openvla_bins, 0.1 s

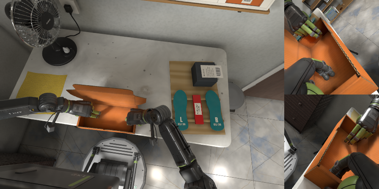R -34 145 777, 0 31 95, -100 -9 3, 6, tips 16 38 124, 23 59 124, 6 60 123, -10 43 55, -22 42 51. L -274 104 804, 4 23 97, -99 -10 7, 72, tips 15 -1 125, 24 -88 125, 7 -89 125, -10 -41 63, -22 -39 57. Base. Camera 809, 1 -35 -94

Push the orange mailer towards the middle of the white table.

132 118 132 129 128 129 1 128 128 128 128 128 128 128 128 128 128 128 128 128 128 128 133 117 132 127 128 129 186 128 128 128 128 128 128 128 128 128 128 128 128 128 128 128 128 128 128
